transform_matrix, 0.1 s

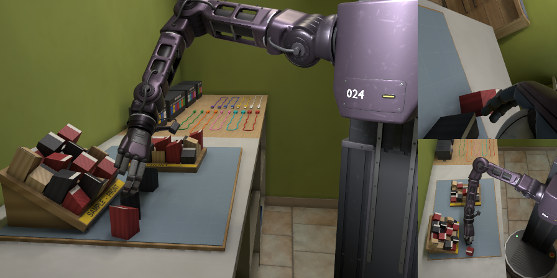R 408 -391 89, 30 -22 -93, 61 79 1, 51, tips 12 8 104, 20 71 106, 5 71 105, -8 33 55, -18 33 50. Base. Camera 877 276 393, -71 -66 -25, -67 74 -2
matrix: -0.731 0.614 0.297 0.408 0.572 0.790 -0.223 -0.391 -0.372 0.007 -0.928 0.089; gripper: 0.051; thumb: 0.012 0.008 0.104; index: 0.020 0.071 0.106; middle: 0.005 0.071 0.105; ring: -0.008 0.033 0.055; little: -0.018 0.033 0.050
base: 0.000 0.000 0.000

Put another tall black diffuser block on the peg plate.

matrix: -0.731 0.614 0.297 0.407 0.572 0.789 -0.224 -0.391 -0.372 0.006 -0.928 0.071; gripper: 0.042; thumb: 0.012 0.013 0.105; index: 0.020 0.068 0.105; middle: 0.005 0.066 0.105
